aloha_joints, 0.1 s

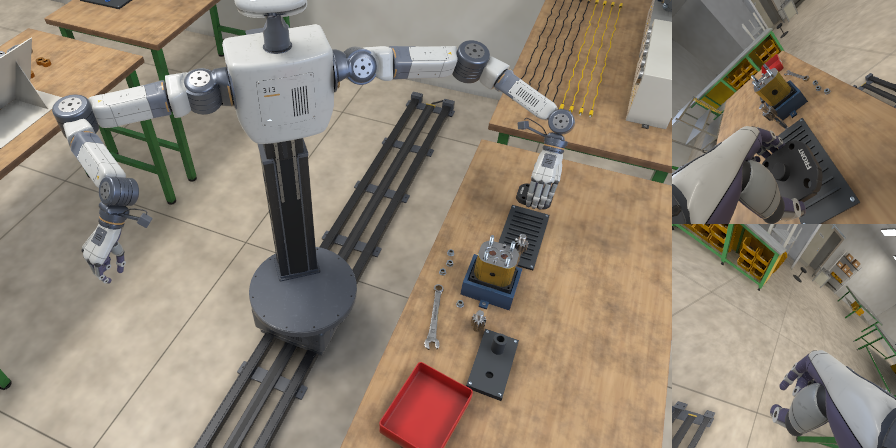R joints 75 90 -79 112 52 -76 78, 474 -529 218, 0 0 -100, 65 -76 0, 12, tips 15 28 124, 15 66 125, 6 43 74, -10 40 66, -22 39 60. L joints 24 85 -40 55 135 -67 -85, 422 672 127, 1 -1 -100, -78 63 -1, 75, tips 15 -4 125, 21 -94 126, 4 -94 126, -12 -95 122, -27 -91 109. Torso joints 816. Base. Camera 1525 -187 1372, -67 15 -73, 25 97 -3
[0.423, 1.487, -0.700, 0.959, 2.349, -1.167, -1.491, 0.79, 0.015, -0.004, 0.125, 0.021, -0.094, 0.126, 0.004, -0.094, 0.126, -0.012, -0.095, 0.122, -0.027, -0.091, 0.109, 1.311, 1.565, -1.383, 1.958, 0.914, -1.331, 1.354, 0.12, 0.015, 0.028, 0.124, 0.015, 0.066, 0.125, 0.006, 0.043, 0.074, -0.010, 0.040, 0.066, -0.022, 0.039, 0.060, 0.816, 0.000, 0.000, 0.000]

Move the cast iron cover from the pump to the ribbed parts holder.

[0.389, 1.407, -0.706, 0.887, 2.345, -1.132, -1.561, 0.63, 0.017, -0.052, 0.115, 0.021, -0.067, 0.125, 0.005, -0.078, 0.124, -0.012, -0.087, 0.122, -0.027, -0.091, 0.109, 1.310, 1.569, -1.384, 1.957, 0.914, -1.325, 1.352, 0.12, 0.015, 0.028, 0.124, 0.015, 0.065, 0.125, 0.006, 0.043, 0.074, -0.010, 0.040, 0.065, -0.021, 0.039, 0.060, 0.816, 0.000, 0.000, 0.000]
